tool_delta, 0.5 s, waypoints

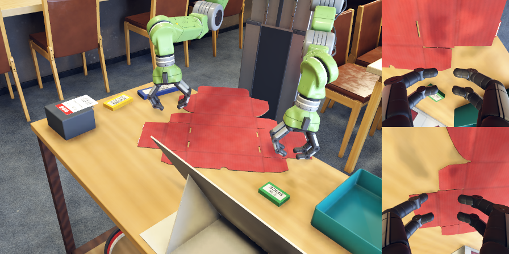R -42 609 1019, 13 98 -15, 99 -14 -5, 54, tips 19 -40 143, 18 30 131, -18 30 131, -18 -30 131. L 302 618 793, -15 98 -15, 99 14 -9, 26, tips 19 21 131, 18 -21 130, -18 -21 130, -18 21 131. Base. Camera 672, 2 56 83, 100 -4 0

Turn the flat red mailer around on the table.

R502498512500500500476t500516488i500492499m500492499r500509499 L501501510t500500500i500500500m500500500r500500500 B500500500
